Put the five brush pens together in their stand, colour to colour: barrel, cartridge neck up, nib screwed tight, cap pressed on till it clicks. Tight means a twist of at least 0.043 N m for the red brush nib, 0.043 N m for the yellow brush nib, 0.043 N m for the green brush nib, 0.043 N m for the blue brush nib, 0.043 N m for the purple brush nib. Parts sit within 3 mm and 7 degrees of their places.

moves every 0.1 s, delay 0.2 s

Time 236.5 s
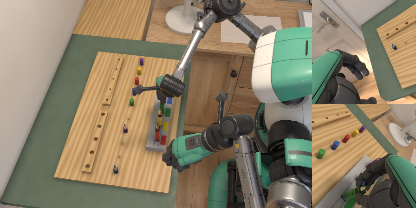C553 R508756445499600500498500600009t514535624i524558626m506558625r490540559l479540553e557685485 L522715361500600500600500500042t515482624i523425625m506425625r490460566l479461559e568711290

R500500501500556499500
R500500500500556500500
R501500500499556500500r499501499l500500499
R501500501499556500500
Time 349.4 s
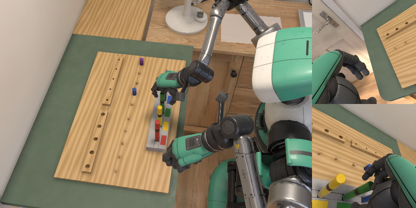C553 R510752442493600504412492547030t515516624i515578626m506543573r490541563l479540556e567686505 L522715361500600500600500500042t515482624i523425625m506425625r490460566l479461559e568711290

R501510500
R501514500
R501516501l501499501
R501516503m500500503
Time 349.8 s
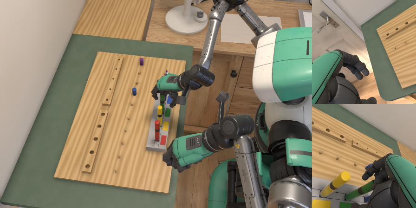C553 R510754441492600505412491547030t515515624i515578626m506543572r490541565l478540559e566687504 L523715361500600500600500500042t515482624i523425625m506425625r490460566l479461559e568711290

R502516504499500497500
Rm499500504
R502516502
Rm499500505
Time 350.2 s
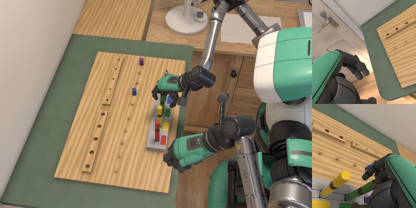C553 R510754441490599505413489547031t515515624i515578626m507544571r490541566l479539560e566687505 L523715361500600500600500500042t515482624i523425625m506425625r490460566l479461559e568711290

hold
Rm500500505
R501514502t500504500i500496500m500500504
R501509502t500505499i500495499m501500502l500500499
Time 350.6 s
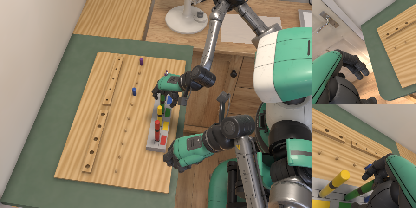C553 R510754441490599506413489547031t515515624i515578626m506544572r490541566l479539560e566687505 L523715361500600500600500500042t515482624i523425625m506425625r490460566l479461559e568711290

R501500501t500509499i500491499m501500500r500500497l500500498
R501484501t501512498i501488498m500500497l501500497e508493502
R499469502t500499501i500501501m500499500r500499500l500500499
R497461504m500500502r500500502l500500502
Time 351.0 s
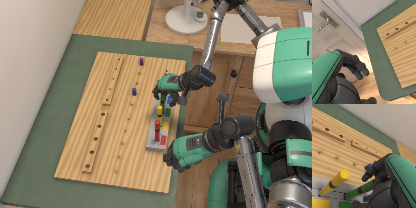C553 R511754442492600505412490547023t515520624i515573625m506544572r490541565l479539559e566687505 L522715361500600500600500500042t515482624i523425625m506425625r490460566l479461559e568711290

R492467509t499493501i499507501m500500502l500500502
R481479519499500499500m500500502
R471492529m500500502
R465506536499500499500
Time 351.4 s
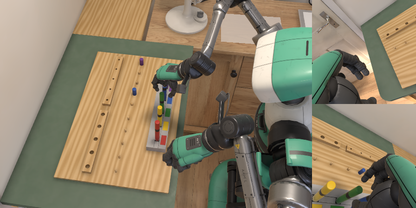C553 R509741443493600504412492547024t515520625i515574626m506544573r490540565l479539559e571683507 L522715361500600500600500500042t515482624i523425625m506425625r490460566l479461559e568711290

R463516538499500499500e500515513
R464525537499500499500
R467532534
R471540530500500499500
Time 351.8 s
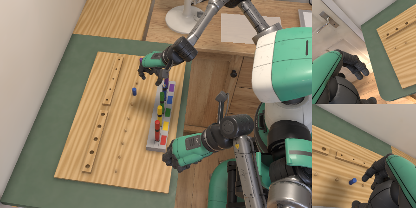C553 R496742457495600503412495548025t515519624i515575625m506544574r490541566l479539559e572689512 L522715361500600500600500500042t515482624i523425625m506425625r490460566l479461559e568711290

R476543525
R483544517
R490540510
R495529504
